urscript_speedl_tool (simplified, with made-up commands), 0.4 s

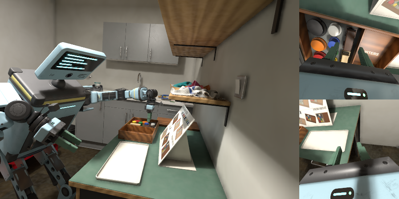R -246 276 560, 82 56 15, 18 0 -98, 48. L 29 351 1258, -1 100 1, -17 0 -98, 60. Base. Camera 1259, 1 15 99, 100 -9 0

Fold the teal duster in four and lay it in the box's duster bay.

right: speedl(in_tool([0.000, 0.000, 0.000, 0.00, 0.00, 0.00]), a=5)
right: rq_move(143)
left: speedl(in_tool([0.000, 0.000, -0.032, 0.00, 0.00, 0.00]), a=5)
left: rq_move(116)
set_base([0.000, 0.000, 0.000])
